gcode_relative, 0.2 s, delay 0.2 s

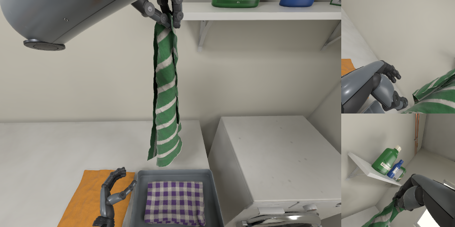R 502 59 1524, 37 -52 -77, 46 -62 64, 0, tips 14 43 124, 24 50 125, 6 52 126, -13 47 121. L 356 203 1033, 82 -57 -2, -57 -82 -1, 51, tips 17 -13 124, 27 -81 125, 6 -81 125, -16 -81 121. Base. Head 7 43. Camera 132 9 1596, 73 9 -68, 12 -99 0

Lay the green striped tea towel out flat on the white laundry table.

T2 G91 G1 X0.1 Y-0.7 Z0.1 A0.0 B0.0 C0.0 S51.8
